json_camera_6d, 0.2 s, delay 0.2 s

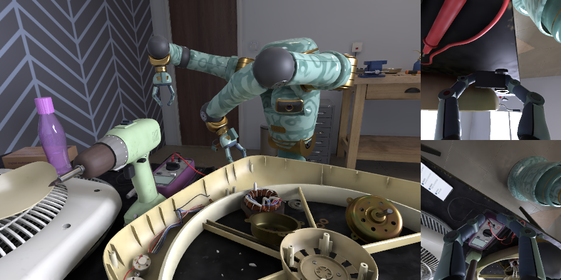R -148 -119 807, 6 95 30, 94 -15 30, 14, tips 0 -12 96, 0 12 97. L 89 67 713, 49 86 -13, 65 -27 71, 29, tips 0 20 96, 0 -20 97. Camera 323, -5 -95 -31
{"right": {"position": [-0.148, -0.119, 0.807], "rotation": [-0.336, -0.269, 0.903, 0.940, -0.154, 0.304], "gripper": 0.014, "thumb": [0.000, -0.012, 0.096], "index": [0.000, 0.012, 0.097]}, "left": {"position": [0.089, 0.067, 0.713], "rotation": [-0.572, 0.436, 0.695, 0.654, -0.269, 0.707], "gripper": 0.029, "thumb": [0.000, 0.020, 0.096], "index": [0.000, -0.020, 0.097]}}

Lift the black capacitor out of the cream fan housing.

{"right": {"position": [-0.148, -0.119, 0.806], "rotation": [-0.336, -0.269, 0.903, 0.940, -0.155, 0.304], "gripper": 0.014, "thumb": [0.000, -0.012, 0.096], "index": [0.000, 0.012, 0.097]}, "left": {"position": [0.085, 0.085, 0.714], "rotation": [-0.547, 0.485, 0.682, 0.653, -0.262, 0.711], "gripper": 0.014, "thumb": [0.000, 0.008, 0.093], "index": [0.000, -0.002, 0.091]}}
